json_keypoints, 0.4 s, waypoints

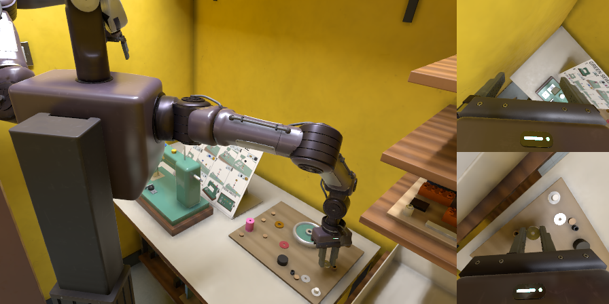R 107 -657 67, -15 -4 -99, -26 96 0, 27. L 601 213 554, 39 -1 -92, 0 -100 0, 110. Base. Camera -601 -372 822, 87 7 -48, 11 -99 6
{"right": {"points": [125.1, -651.7, 185.7, 112.7, -679.5, 67.3, 100.4, -634.4, 67.2]}, "left": {"points": [554.5, 213.3, 664.4, 600.7, 147.6, 554.1, 601.4, 277.6, 553.5]}, "base": [0.0, 0.0, 0.000]}

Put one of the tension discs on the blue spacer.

{"right": {"points": [204.8, -534.3, 217.9, 196.2, -553.7, 99.3, 184.1, -537.7, 99.3]}, "left": {"points": [555.0, 213.7, 664.1, 601.2, 148.0, 553.8, 601.9, 278.0, 553.2]}, "base": [-0.2, -0.1, 0.000]}
